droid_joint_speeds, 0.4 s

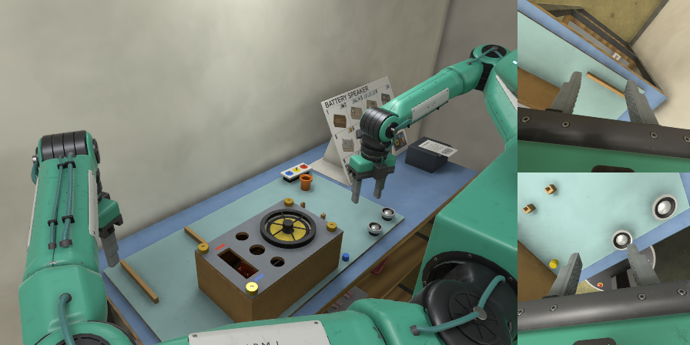R joints 118 47 -115 130 -78 75 101, 431 -184 131, 0 1 -100, -41 -91 -1, 59. L joints 110 63 -100 88 99 -99 -42, 602 463 222, 0 -1 -100, 92 40 0, 56. Torso joints 546. Base. Camera 15 618 716, 62 -59 -51, -69 -72 0

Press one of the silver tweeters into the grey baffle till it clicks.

[-0.06, 0.66, -0.26, 0.16, -0.37, 0.04, -0.52, 0.46, 0.00, 0.00, 0.00, 0.00, 0.00, 0.00, 0.00, 0.49, 0.000, 0.000, 0.000, 0.000]
